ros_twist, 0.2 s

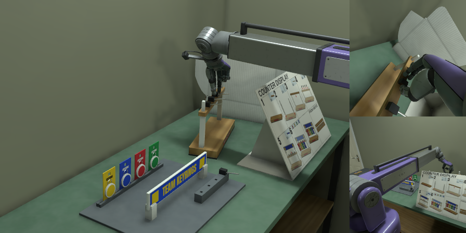R 806 -182 181, -13 0 -99, 25 -97 -3, 23, tips 15 29 122, 24 67 123, 6 66 123, -8 29 71, -18 32 63. Base. Camera 79 1247 697, 50 -79 -36, -84 -54 2

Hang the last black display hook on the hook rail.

twist: {linear: {x: -0.017, y: 0.022, z: 0.117}, angular: {x: 0.00, y: 0.00, z: 0.00}}
gripper: {position: 0.023}
thumb: {thumb_x: 0.000, thumb_y: 0.000, thumb_z: 0.000}
index: {index_x: 0.000, index_y: 0.000, index_z: 0.000}
middle: {middle_x: 0.000, middle_y: 0.000, middle_z: 0.000}
ring: {ring_x: 0.000, ring_y: 0.001, ring_z: 0.007}
little: {little_x: 0.000, little_y: 0.000, little_z: 0.000}
cmd_vel: {linear: {x: 0.000, y: 0.000}, angular: {z: 0.00}}
